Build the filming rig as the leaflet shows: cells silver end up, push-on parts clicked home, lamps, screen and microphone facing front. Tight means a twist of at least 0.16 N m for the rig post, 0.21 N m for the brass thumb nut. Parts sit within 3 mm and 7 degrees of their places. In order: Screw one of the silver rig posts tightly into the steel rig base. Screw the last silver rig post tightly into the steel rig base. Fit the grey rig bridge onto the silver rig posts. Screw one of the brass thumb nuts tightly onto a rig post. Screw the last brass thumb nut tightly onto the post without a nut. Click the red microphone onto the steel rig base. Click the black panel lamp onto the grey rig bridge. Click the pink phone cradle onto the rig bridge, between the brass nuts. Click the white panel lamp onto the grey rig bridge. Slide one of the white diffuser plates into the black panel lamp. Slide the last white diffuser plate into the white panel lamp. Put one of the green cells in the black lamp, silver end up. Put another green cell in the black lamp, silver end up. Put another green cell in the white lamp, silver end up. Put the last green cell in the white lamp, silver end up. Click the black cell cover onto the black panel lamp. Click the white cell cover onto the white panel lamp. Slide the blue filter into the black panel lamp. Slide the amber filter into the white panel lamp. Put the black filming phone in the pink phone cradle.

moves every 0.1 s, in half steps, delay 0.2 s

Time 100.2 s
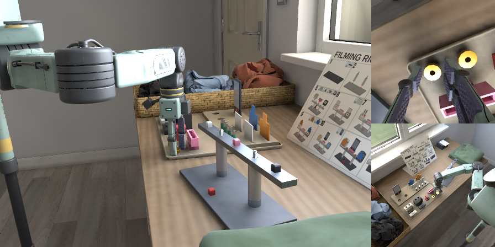C517 R493588481500600500523500597038e461521396

R500500500500500500480
hold
hold
hold
hold
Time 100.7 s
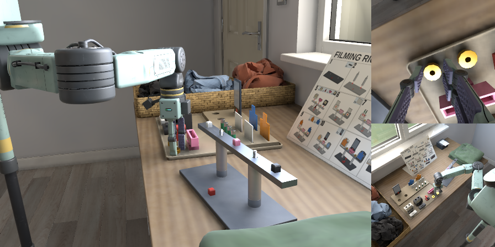C517 R493588481500600500523500597028e461521396

hold
hold
hold
R500484500
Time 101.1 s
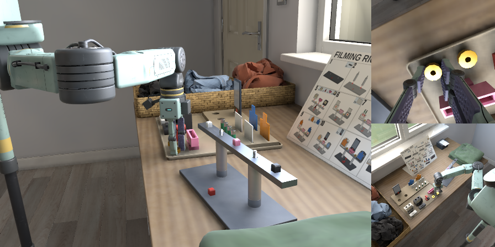C517 R493588481500600500523500597027e461521396

R502462499
R505432489
R511408478500498500500
R520398462
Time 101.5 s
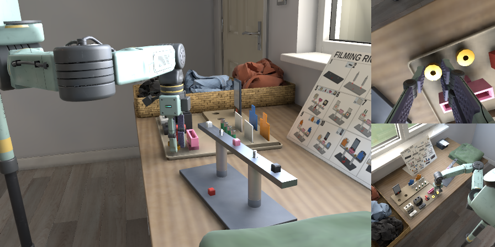C517 R493582481500600501522499597027e460517396

R528396449498498501500e472460483
R533402439498498501500
R538416431498496501500
R546442415498496501500e457458479
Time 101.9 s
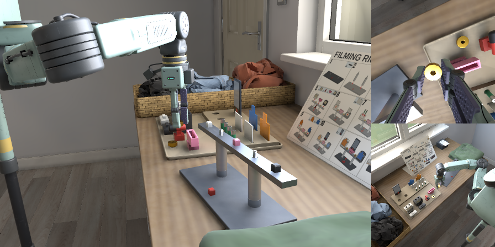C517 R498561472500600501521499598027e454509392

R555468400500496500500e454464478
R559486392500494500500
R559498392499494498500
R561502391499494498500
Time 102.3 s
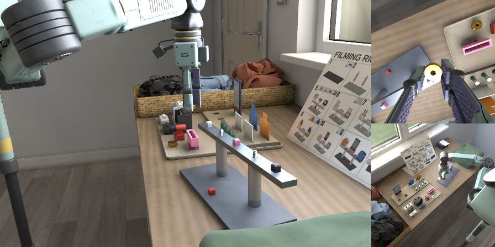C517 R508550453499600501518499598027e446503388

R560500389
R559500387497496499500
R560504389497494499500
R558510393499494498500
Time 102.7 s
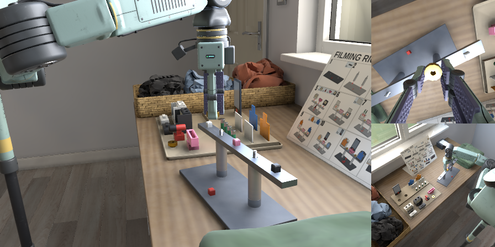C517 R521549430499600501514499599027e444506386

R557516396499496498500
R542526423498496497500
R528534452
R513526479
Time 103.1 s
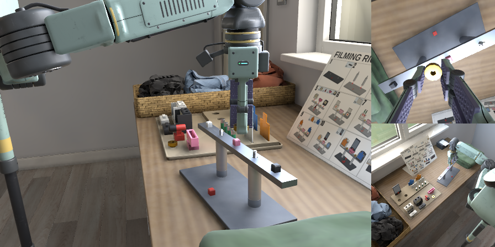C517 R533552407499600501510499599027e447509387

R504510495
hold
hold
R501502502
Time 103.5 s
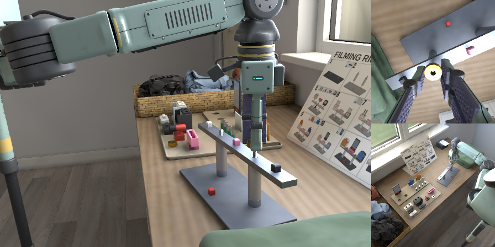C517 R535556403500600500509500600027e447510387

R501504502
R501506502
R501508502
R500508500
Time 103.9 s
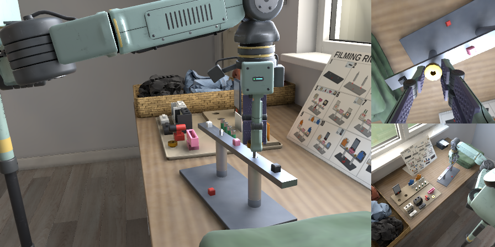C517 R535557403500600500509500600027e447510387

R500510500
R500510500
R500510500
R500506500
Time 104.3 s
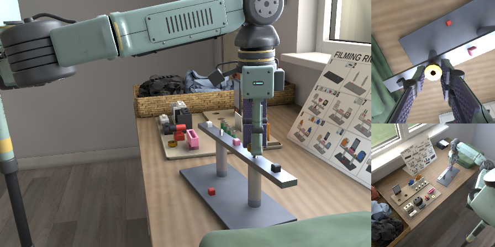C517 R535559403500600500509500600027e447512387

hold
hold
R500502500500516500500
R500502500500538500500
R500502500500566500500
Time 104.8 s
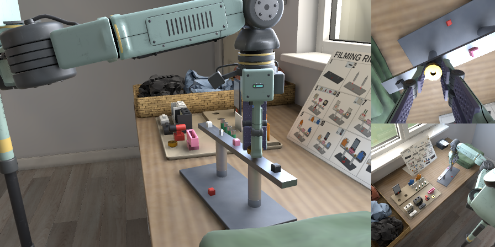C517 R535559403500600500511500599027e447512387

R500502500501590502500
R501502502501600502500
R501502502501604502500
R501502502500604500500
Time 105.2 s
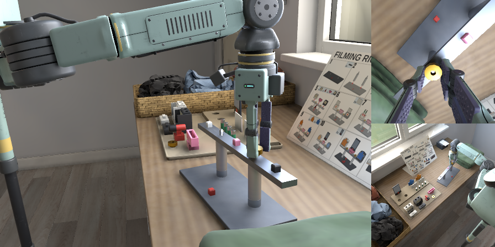C517 R535559403500600500560500580027e447511387

R501502502500604500500
R501502502500604500500
R501502502501602502500
R501502502501604502500
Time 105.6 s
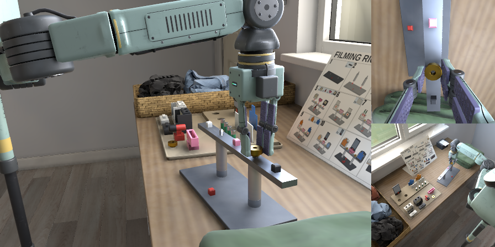C517 R535559403500600500599500515027e447509387

R501502502500606500500
R504502502500604500500
R504502502500604500500
R504502502500604500500
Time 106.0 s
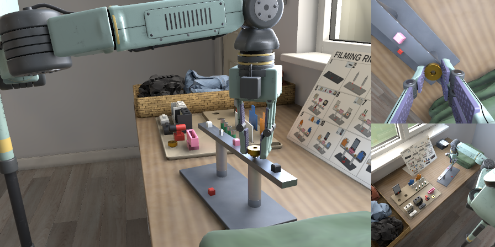C517 R535559403500600500576500434027e446507387

R504502502500604500500
R504502502500604500500
R503502501502604499500
R503502501502604499500
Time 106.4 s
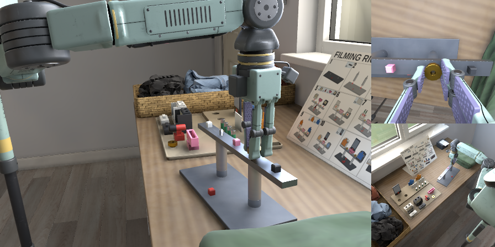C517 R535559403500600500518500402027e446504388

R504502499500604500500
R504502499500606500500
R504502499500606500500
R504502499500604500500
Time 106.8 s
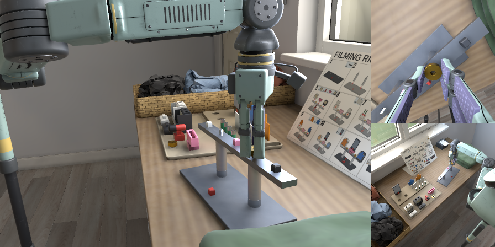C517 R535559404500600500436500423027e446501389

R504502499500604500500
R503502501499604498500
R502502499499604498500
R502502499500604500500e501490504
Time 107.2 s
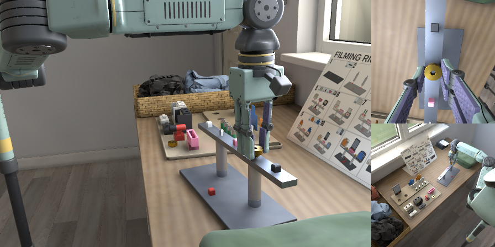C517 R535559404500600500401500489027e446498390

R502502499500606500500
R502502499500604500500
R502502499500596500500
R502502499500560500500
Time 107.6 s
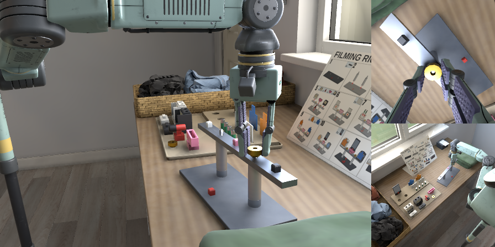C517 R535559404500600500416500555027e446494391

hold
R500502500500504500500
hold
hold
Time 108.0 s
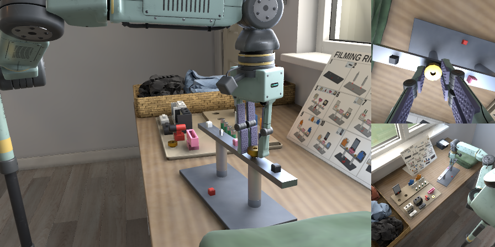C517 R535559404500600500441500581027e446493391

R502504499500476500510
R502504499500450500509
R500502500500422500500
R500498500500402500500
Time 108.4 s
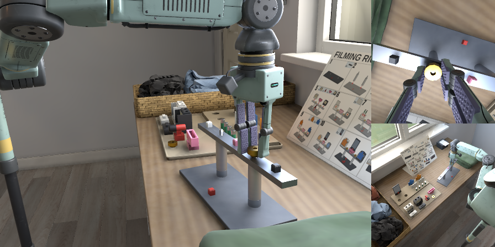C517 R535560403500600500433500574031e446494391

R500498500500392500500
R500500500500388500500
R500500500500390500500
R500502500500388500500
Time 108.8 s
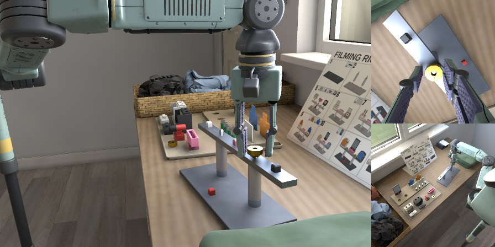C517 R535560403500600500401500511036e446498390

R500500500500388500500
R500500500499390498500
R500500500502388499500
R500500500500390500500
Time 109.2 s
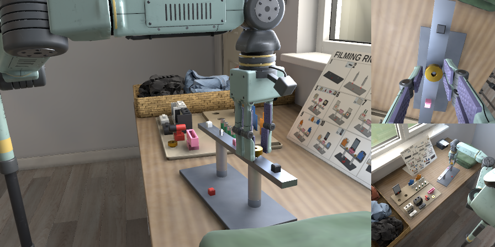C517 R535560403500600500432500427036e446501389

R500500500500388500500
R500500500500392500500
R500500500500390500500
R500500500500390500500
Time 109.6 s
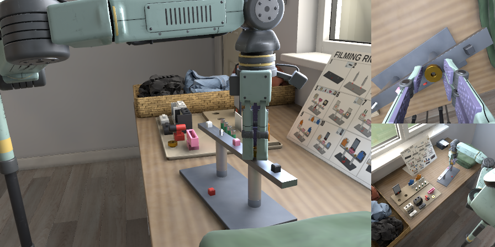C517 R535560404500600500497500400036e446504388

R500500500500390500500
R500500500500390500500
R500500500500390500500
R500500500500390500500
